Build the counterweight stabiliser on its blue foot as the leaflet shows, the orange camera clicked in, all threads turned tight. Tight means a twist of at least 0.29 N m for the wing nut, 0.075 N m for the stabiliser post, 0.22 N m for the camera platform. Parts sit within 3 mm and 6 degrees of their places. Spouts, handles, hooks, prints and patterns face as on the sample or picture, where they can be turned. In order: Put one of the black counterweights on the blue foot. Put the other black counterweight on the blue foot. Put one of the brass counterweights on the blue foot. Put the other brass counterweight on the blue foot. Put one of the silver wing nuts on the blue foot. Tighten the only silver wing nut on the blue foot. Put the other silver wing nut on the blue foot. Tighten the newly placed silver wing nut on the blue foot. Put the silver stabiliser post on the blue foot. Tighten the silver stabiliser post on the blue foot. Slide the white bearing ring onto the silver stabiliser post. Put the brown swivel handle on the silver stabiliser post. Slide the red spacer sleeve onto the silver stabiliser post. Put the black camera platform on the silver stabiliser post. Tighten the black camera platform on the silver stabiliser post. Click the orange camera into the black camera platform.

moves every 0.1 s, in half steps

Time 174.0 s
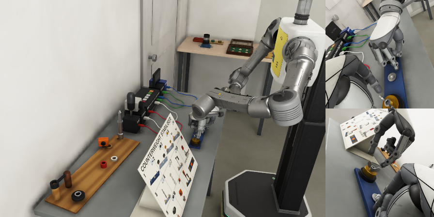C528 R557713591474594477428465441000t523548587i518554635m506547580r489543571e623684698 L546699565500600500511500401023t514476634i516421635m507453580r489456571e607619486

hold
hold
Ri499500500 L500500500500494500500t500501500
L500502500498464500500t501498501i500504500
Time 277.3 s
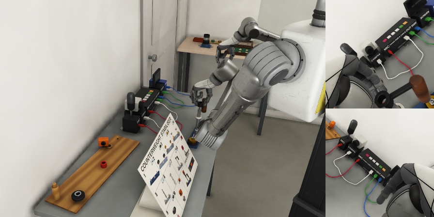C528 R585639648501600500401501517016t515528634i516573635m507546580r489543571e691612625 L549668585501600501592500460022t515468634i526429635m507431635r489453560e549658499

L496496495508486491500t499474491
L499498496506486494500t499474491e506502500
L499504496505492496500t499474491
L501508497t499474491
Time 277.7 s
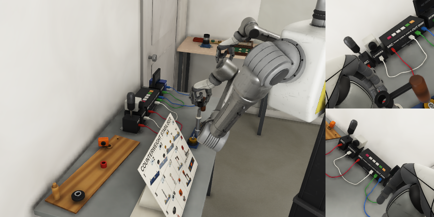C528 R585639648501600500401501517016t515528634i516573635m507546580r489543571e691612625 L549668584505600505595497468022t515468634i526429636m507431635r489453560e551658498

L501510496t499474491
L499510496t499474491
L499510496t499474491
L499510498t499474491
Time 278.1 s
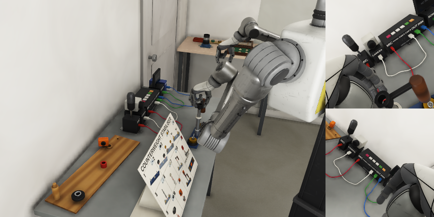C528 R585639648501600500401501517016t515528634i516573635m507546580r489543571e691612625 L549671584505600506595497468022t515468634i526429636m507431635r489453560e551659497

L499510498t499474491
L499510496t499474491
L501510496t499474491
L501512497t499474491
